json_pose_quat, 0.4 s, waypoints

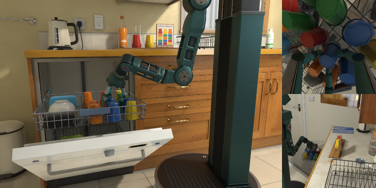R 481 -103 647, 26 -20 -95, -34 90 -28, 46, tips 0 -31 152, 27 15 152, -28 16 152. Base. Camera 440 983 890, -10 -98 -19, -99 11 -1
{"arm": {"position": [0.481, -0.103, 0.647], "rotation": [0.109, -0.189, 0.968, -0.123], "gripper": 0.046, "thumb": [0.000, -0.031, 0.152], "index": [0.027, 0.015, 0.152], "middle": [-0.028, 0.016, 0.152]}, "base": [0.000, 0.000, 0.000]}

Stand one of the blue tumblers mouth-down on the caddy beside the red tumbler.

{"arm": {"position": [0.483, -0.132, 0.800], "rotation": [0.107, -0.171, 0.969, -0.139], "gripper": 0.031, "thumb": [0.000, -0.021, 0.149], "index": [0.013, 0.007, 0.147], "middle": [-0.013, 0.008, 0.147]}, "base": [0.000, 0.000, -0.001]}
